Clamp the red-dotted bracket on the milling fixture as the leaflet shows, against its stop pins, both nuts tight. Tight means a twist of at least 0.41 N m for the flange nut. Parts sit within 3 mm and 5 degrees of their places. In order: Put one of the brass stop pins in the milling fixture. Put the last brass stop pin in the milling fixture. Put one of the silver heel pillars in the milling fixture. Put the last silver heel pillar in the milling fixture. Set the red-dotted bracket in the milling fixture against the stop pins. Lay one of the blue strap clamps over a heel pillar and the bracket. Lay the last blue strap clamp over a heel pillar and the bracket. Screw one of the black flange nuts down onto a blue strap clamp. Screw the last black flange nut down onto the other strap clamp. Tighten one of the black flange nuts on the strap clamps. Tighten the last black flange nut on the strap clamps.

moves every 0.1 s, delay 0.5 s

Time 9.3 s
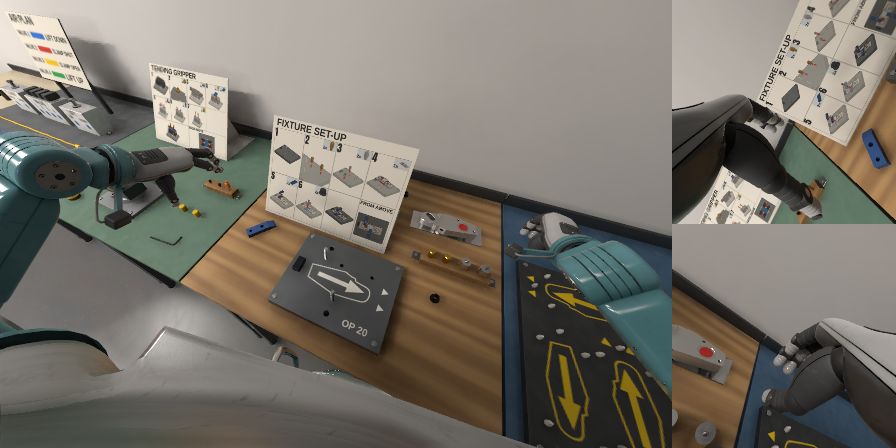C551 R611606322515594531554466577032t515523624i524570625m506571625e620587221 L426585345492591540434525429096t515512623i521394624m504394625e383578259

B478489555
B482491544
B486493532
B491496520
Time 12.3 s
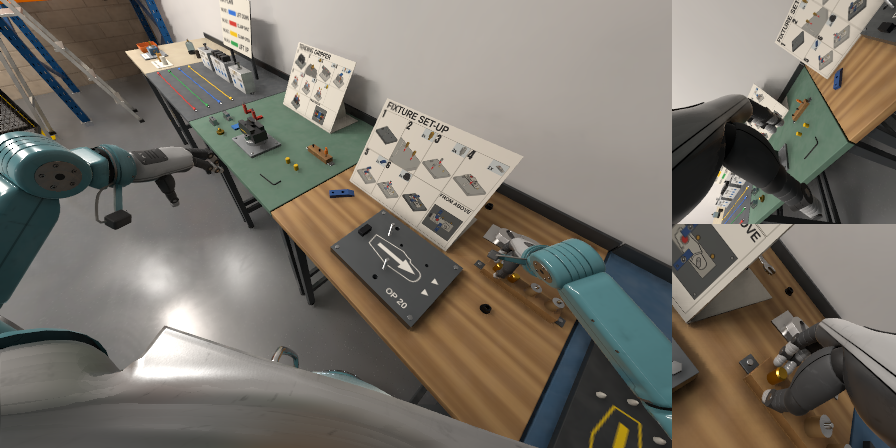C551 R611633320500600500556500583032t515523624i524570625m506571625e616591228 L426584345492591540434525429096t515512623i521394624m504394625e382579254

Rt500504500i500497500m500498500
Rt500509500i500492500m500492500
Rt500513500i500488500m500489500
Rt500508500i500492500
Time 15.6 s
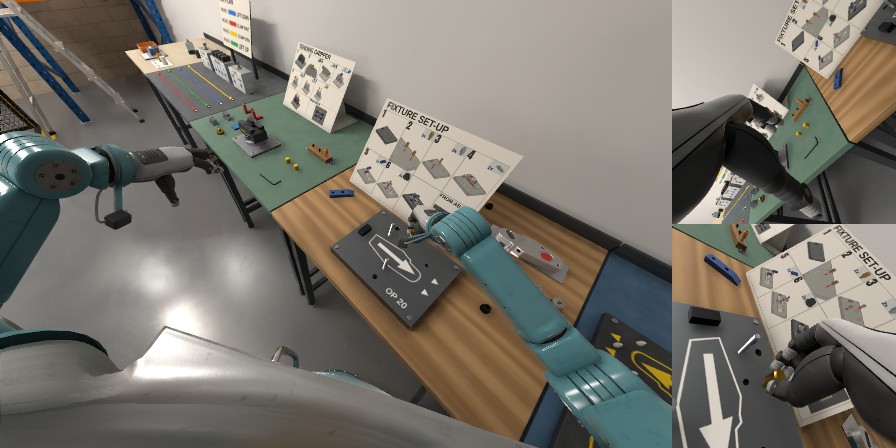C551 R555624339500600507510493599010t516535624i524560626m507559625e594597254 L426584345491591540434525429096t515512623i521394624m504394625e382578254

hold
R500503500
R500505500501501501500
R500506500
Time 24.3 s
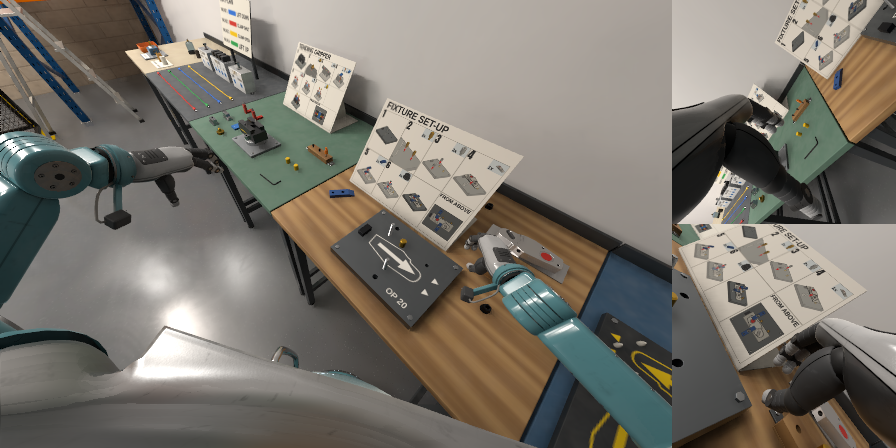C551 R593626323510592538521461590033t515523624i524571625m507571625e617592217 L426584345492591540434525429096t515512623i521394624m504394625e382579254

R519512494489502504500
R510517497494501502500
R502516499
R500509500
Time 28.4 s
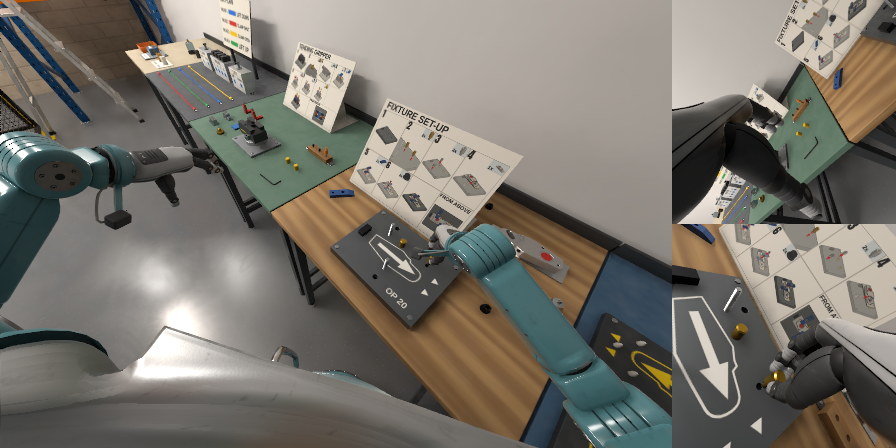C551 R566626323500600500532500595010t515534624i524559626m507558625e599600243 L426584345492591540434525429096t515512623i521394624m504394625e382578254

R500506500
R499505500
R499503500
R500502500i498492497
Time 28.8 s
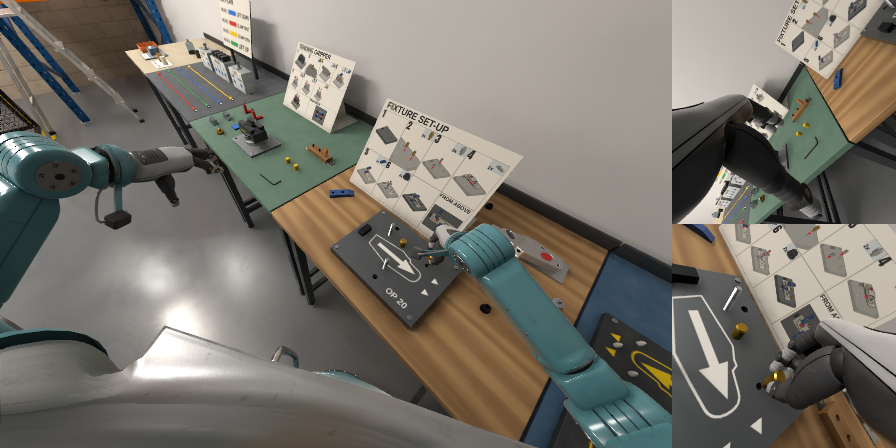C551 R566626323500600499532501595010t515534624i524559626m507558625e599599243 L426584345492591540434525429096t515512623i521394624m504394625e382579254

R500502500
R500503500
R500502500
hold
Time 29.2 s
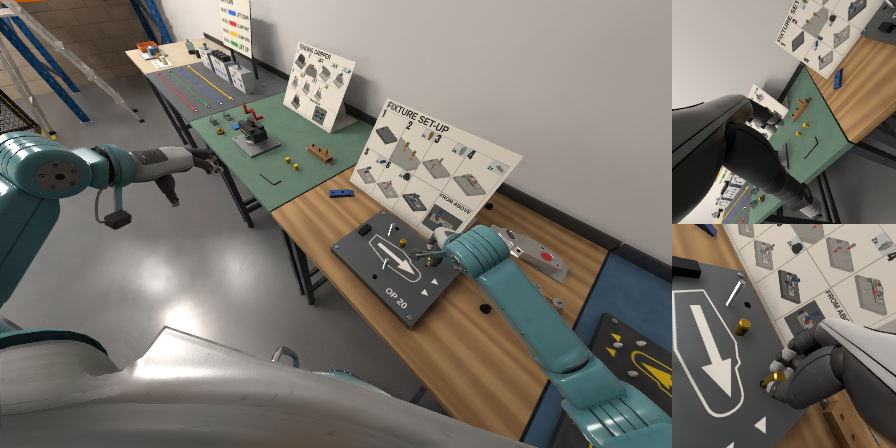C551 R566629323500600498532502595010t515534624i524559626m507558625e598600243 L426584345492591540434525429096t515512623i521394624m504394625e382579254

hold
R500498500
R500495500
R500495500
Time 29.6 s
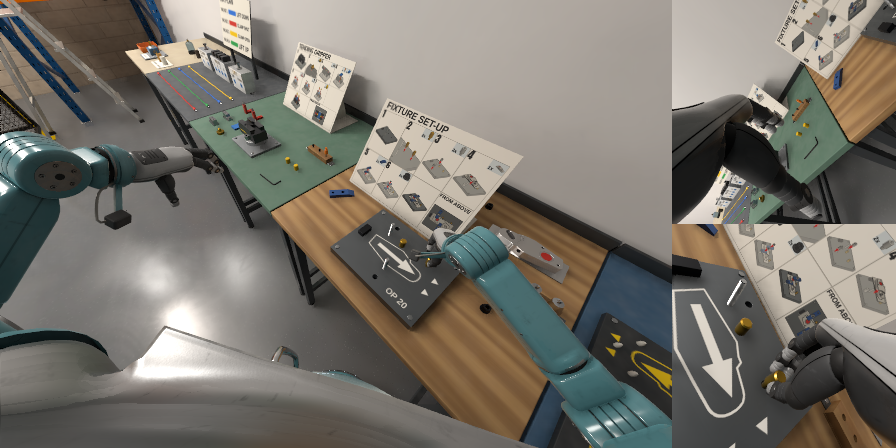C551 R566629324500600498532502595010t515533624i524558625m507558625e598600243 L426584345492591540434525429096t515512623i521394624m504394625e382579254

hold
hold
hold
R500500500500500499500
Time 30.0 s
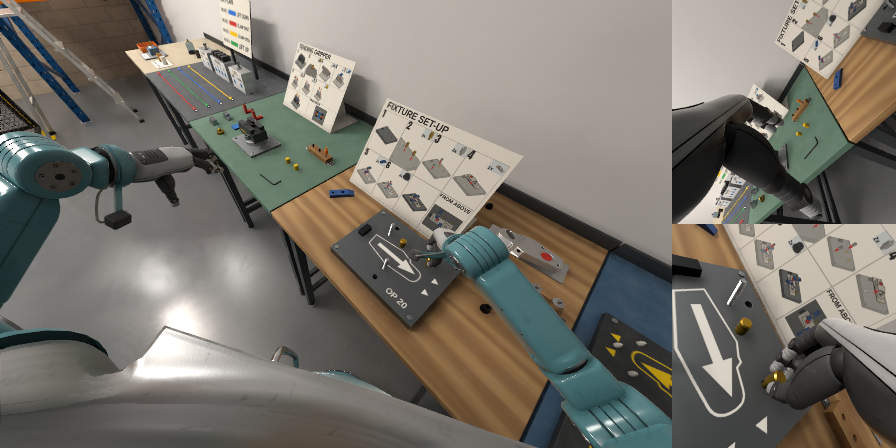C551 R566629323500600498532502595010t515533624i524558625m507558625e598600243 L426584345492591540434525429096t515512623i521394624m504394625e382579254

R500501501
R500502501500500499500
R500502500
R499502500
R499503500
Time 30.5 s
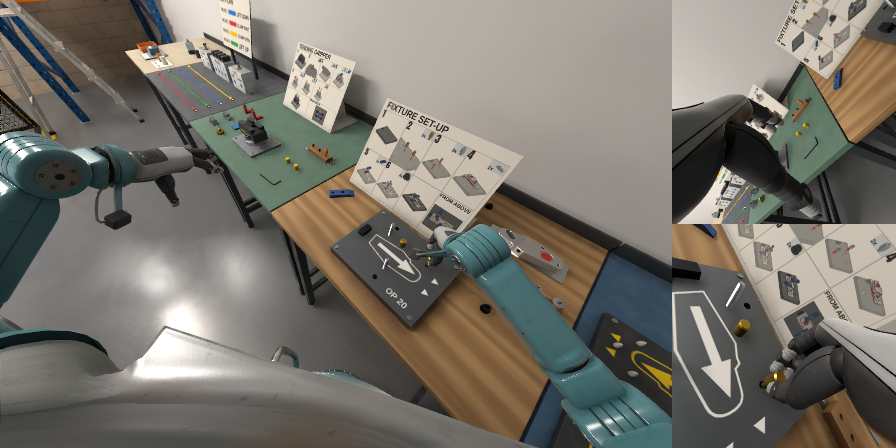C551 R566628323500600498532502595010t515533624i524558625m507558625e598600243 L426584345492591540434525429096t515512623i521394624m504394625e382579254

R500502500
R501501501
hold
R499500501
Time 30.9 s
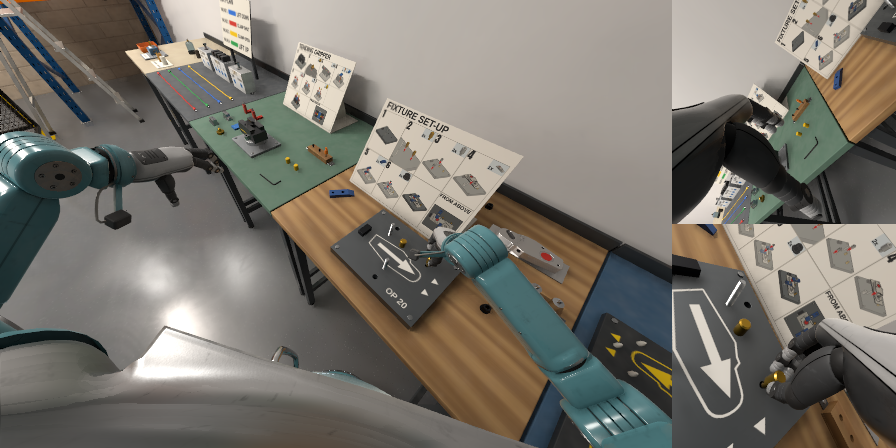C551 R566629324502600498532501595010t515533624i524558625m507558625e598600243 L426584345492591540434525429096t515512623i521394624m504394625e382578254

R498500500
R498500499
R499500498
R499501497
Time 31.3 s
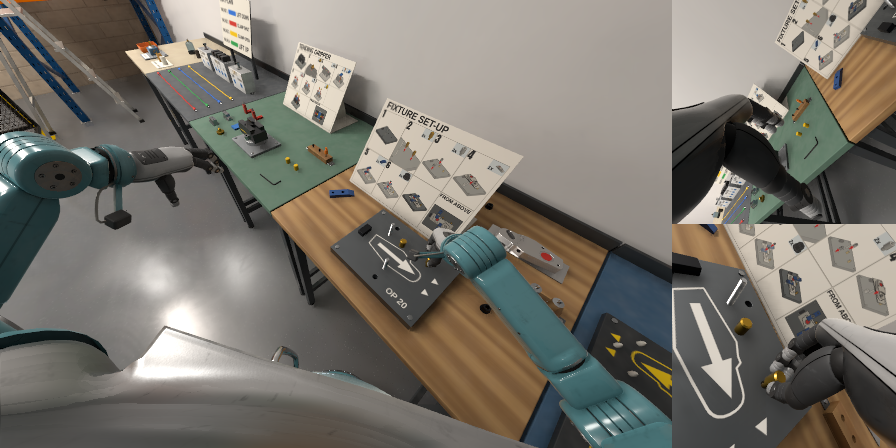C551 R566630324502600498532501595010t515533624i524558625m507558625e598600243 L426584345492591540434525429096t515512623i521394624m504394625e382579254

R501501497
R502501498
R502501499
R502501501
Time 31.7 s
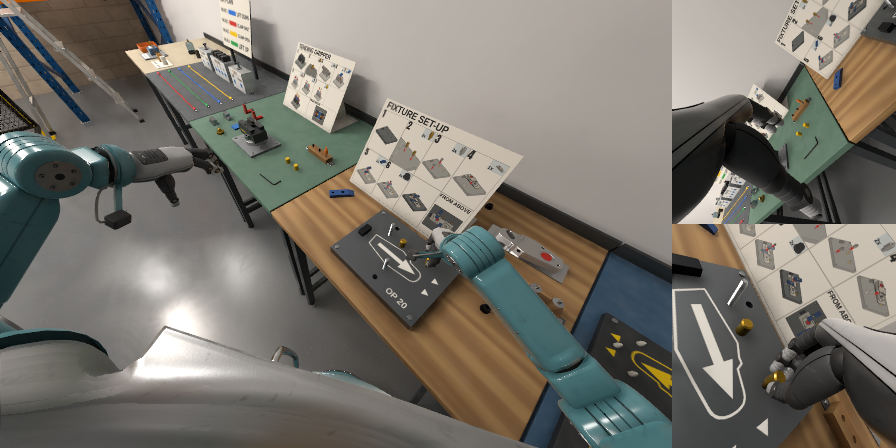C551 R566630324502600498533501595010t515533624i524558625m507558625e598600243 L426584345492591540434525429096t515512623i521394624m504394625e382579254

R501501502
R500501502
R499501501
R499500499
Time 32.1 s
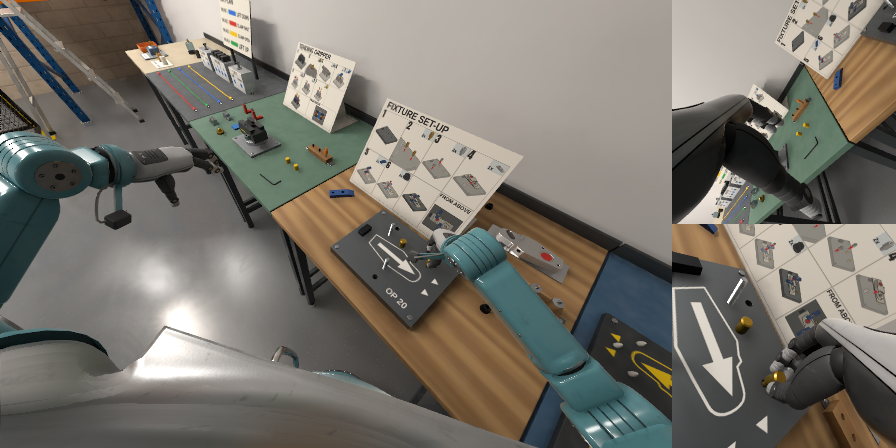C551 R566630323502600498532501595010t515533624i524558625m506558625e598600243 L426584345492591540434525429096t515512623i521394624m504394625e382579254

R499500499
hold
hold
hold
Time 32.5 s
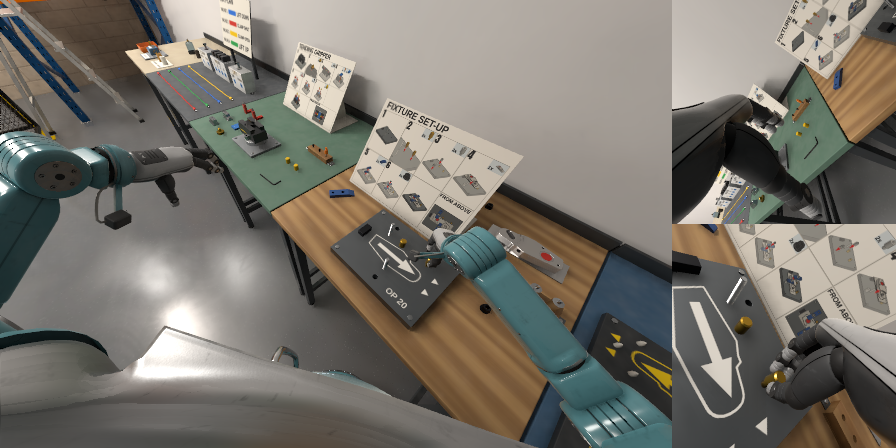C551 R566630324502600498532501595010t515533624i524558625m506558625e598600243 L426584345492591540434525429096t515512623i521394624m504394625e382579254

R500502500
R500504500
R500505500
R499505500
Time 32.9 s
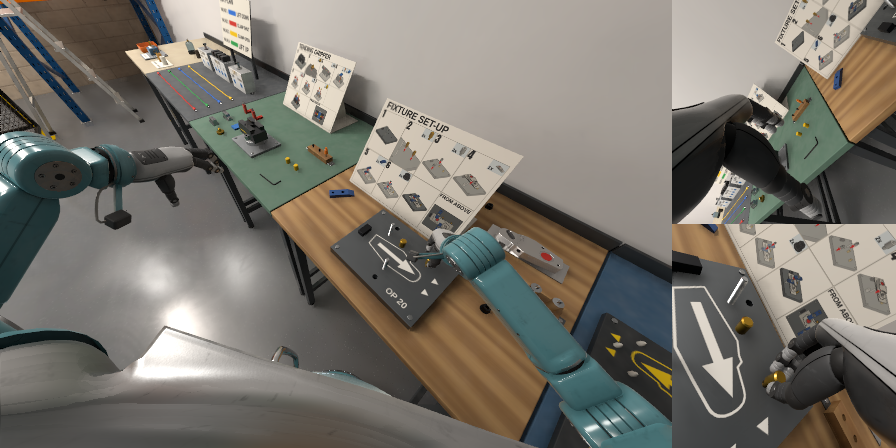C551 R566630324502600498533501595010t515533624i524558625m506558625e598600243 L426584345492591540434525429096t515512623i521394624m504394625e382579254

R499506500
R500504499
R500502499
hold
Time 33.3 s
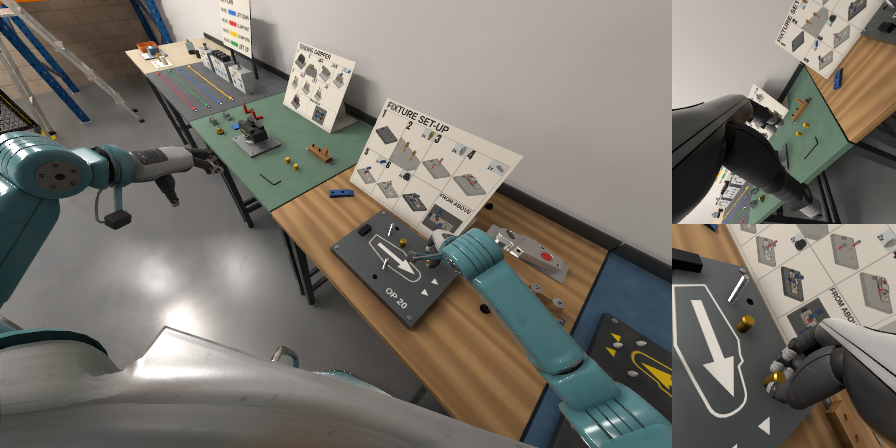C551 R566631324502600498533501595010t515533624i524558625m506558625e598600243 L426584345492591540434525429096t515512623i521394624m504394625e382578254

hold
hold
Rt501507498i499496499m500497499
Rt500499500i500499500m500499500
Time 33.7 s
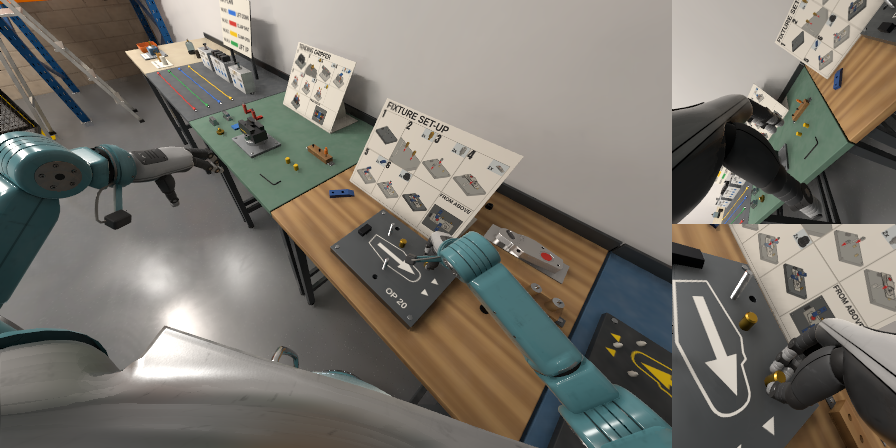C551 R566633324502600498532501595010t515533624i524558625m506558625e597601242 L426584345492591540434525429096t515512623i521394624m504394625e382578254

Ri500501500m500501500
Rt500499500i500502500m500502500
Rt500498500i500502500m500502500
Rt500497500i500503500m500503500
Rt500491500i500510499m500511499
Rt500489500i500512499m500516499
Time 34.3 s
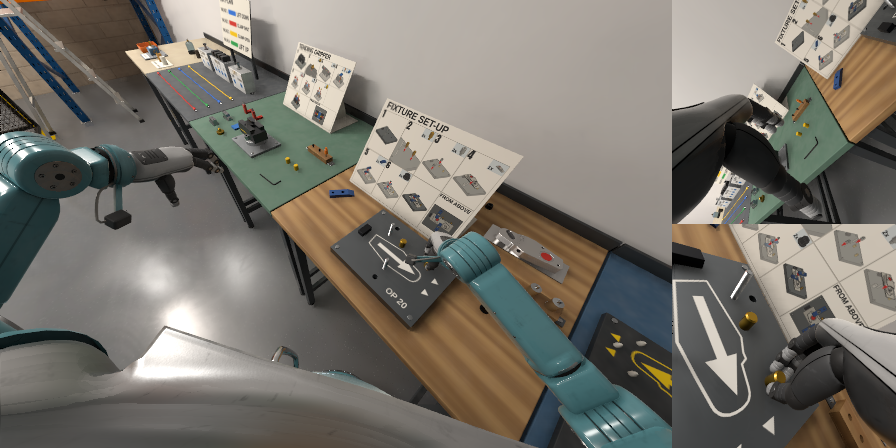C551 R566633324502600498532501595012t515532624i524559626m507559626e597601242 L426584345492591540434525429096t515512623i521394624m504394625e382579254

Rt500492500i500510500m500511500
Rm500504500
hold
Rm500499500
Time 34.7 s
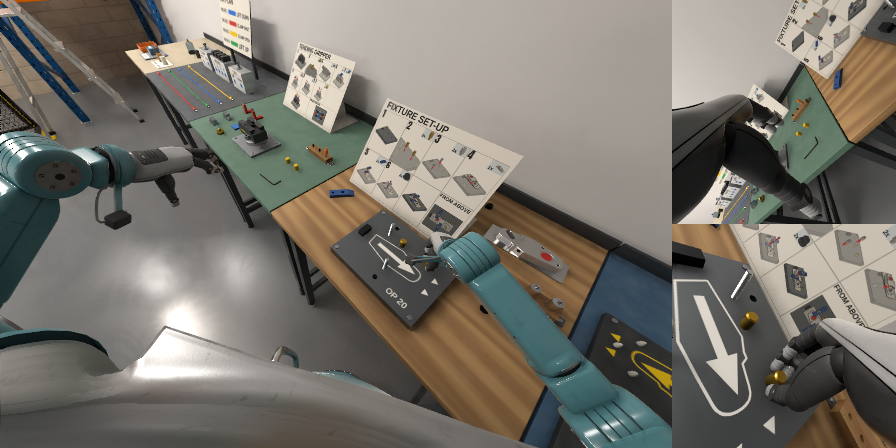C551 R566633324502600498532501595018t515529624i524562626m507562625e597601242 L426584345492591540434525429096t515512623i521394624m504394625e382579254

R501494500501500500500
R504483499502500499500
R510480496506500499500
R517487493512500498500
R523494490516500497500
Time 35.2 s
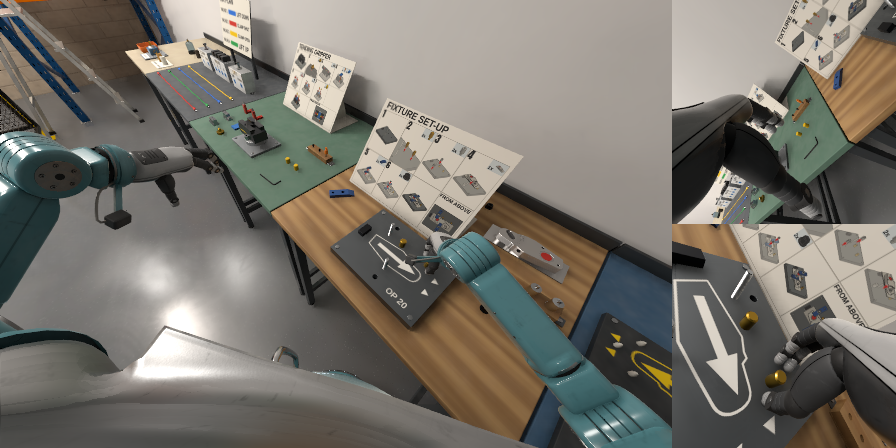C551 R566633324502600498532501595039t514520624i524574625m507575625e597601242 L426584345492591540434525429096t515512623i521394624m504394625e382579254

R525497489518500497500
R529499487517500497500e524490457
R536500486516500496500e526484456
R541500485512500495500e525479460
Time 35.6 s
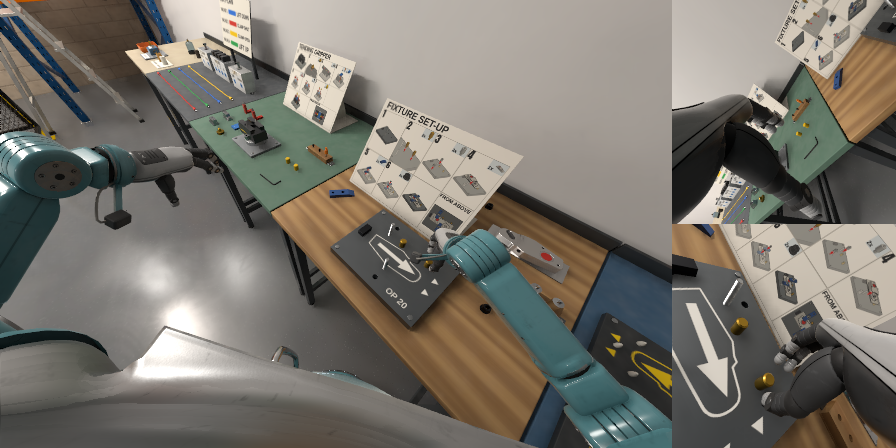C551 R568628323502600503532497595039t514520624i524574625m507574625e600600240 L426584345492591540434525429096t515512623i521394624m504394625e383579254

R545500484507500495500e524475467
R547500485501501496500e526470476
R548500486495501497500
R546499487490501500500
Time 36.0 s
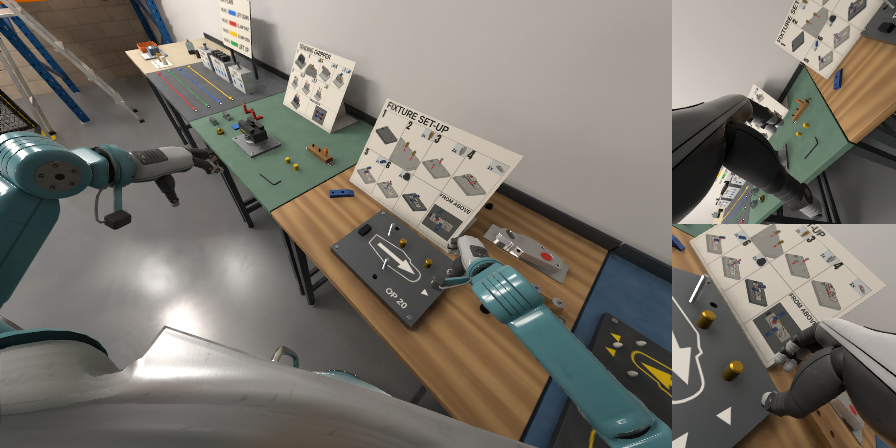C551 R579626319507596527532472591039t515520624i524574625m507574625e609598224 L426584345492591540434525429096t515512623i521394624m504394625e382579254

R541499489487501503500
R536499492485500506500
R531500494484500507500
R527503494485500507500
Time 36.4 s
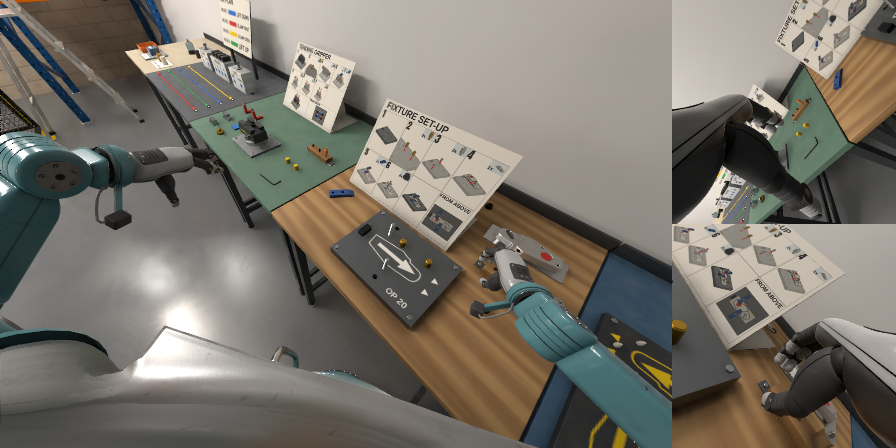C551 R598626313513592538530460587039t515520624i524574625m507574625e620587209 L426584345492591540434525429096t515512623i521394624m504394625e382579254

R523507495486500507500
R516512496490500505500
R507517498495500503500
R501516499
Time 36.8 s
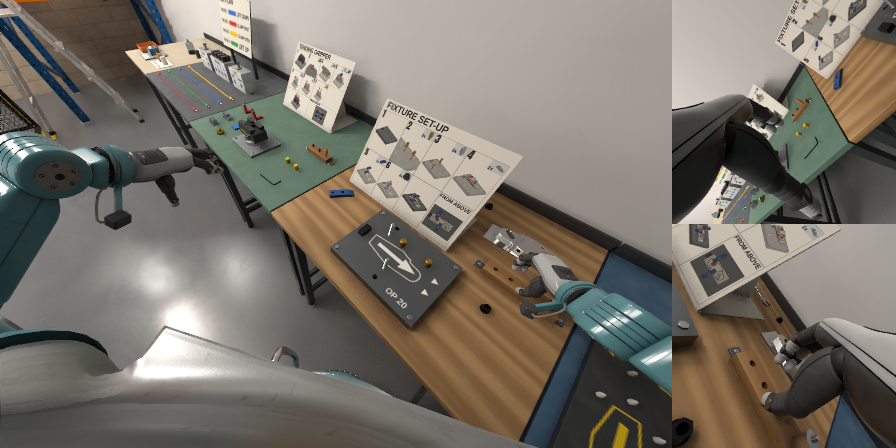C551 R616626308510597521531477592039t515520624i524574625m507574625e630571208 L426584345492591540434525429096t515512623i521394624m504394625e382579254

R500508500
hold
hold
Rt501502500i500497500m500498500
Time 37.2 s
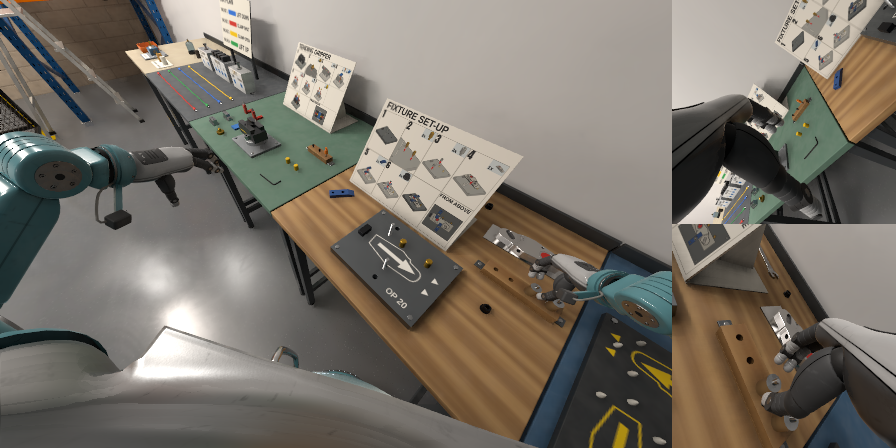C551 R626629305501600501532499595039t515520624i524574625m507574625e633566211 L426584345492591540434525429096t515512623i521394624m504394625e382579254

Rt501508500i500491500m500492500
Rt500511500i500488500m500489500
Rt500510500i500492500m500489500
Rt500503500i500494500m500495500
Rt500498500i500498500m500500499
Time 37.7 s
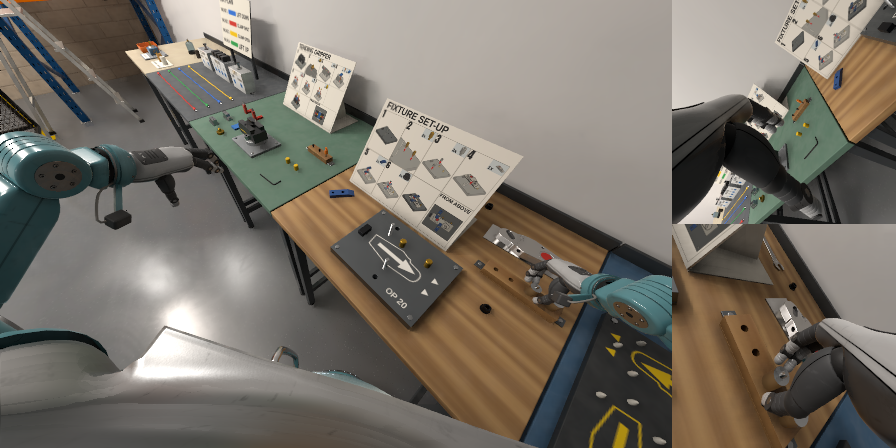C551 R626633305500600500532500595039t515520624i524574625m507574625e632568212 L426584345492591540434525429096t515512623i521394624m504394625e382579254

Rt501505498i499496498m500498498
Rt501513496i498493497m499494497
R500498500t501511497i499494498
R499489500m500495499
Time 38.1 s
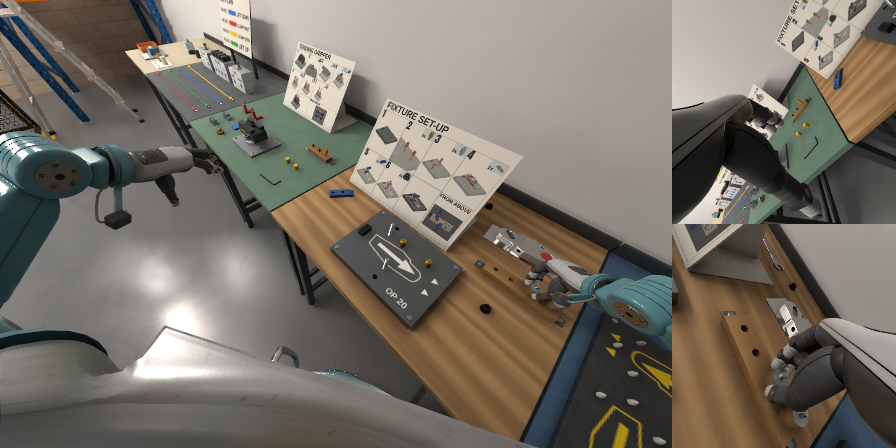C551 R626633305500600500532500595019t515529624i524563626m507564626e632568212 L426584345492591540434525429096t515512623i521394624m504394625e382579254

R497479502502500499500
R487477508507499497500t501510498
R475480514512498495500t501512497i499493498m500494498
R468484518515497493500t501514497i498492498
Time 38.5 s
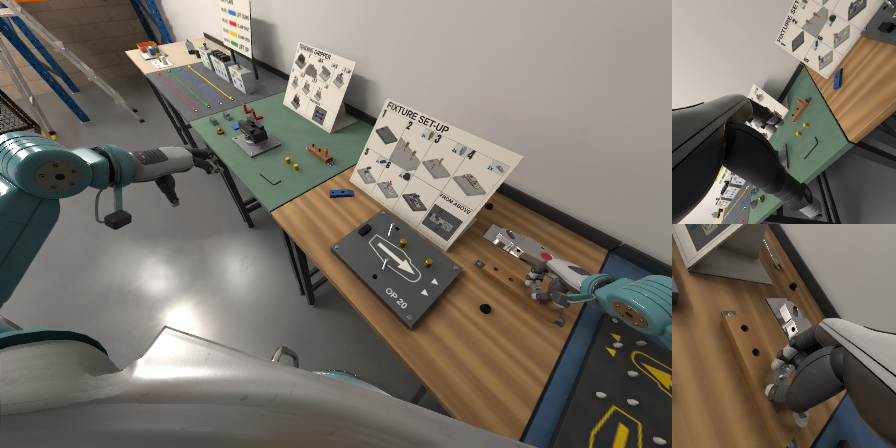C551 R626633305500600500532500595017t515530623i524562625m506563624e632568212 L426584345492591540434525429096t515512623i521394624m504394625e382579254

R467487520516497493500t501515495m499492497
R464489522516496494500t501516495i498491497
R460491524514496495500e482532513
R457492526511496497500
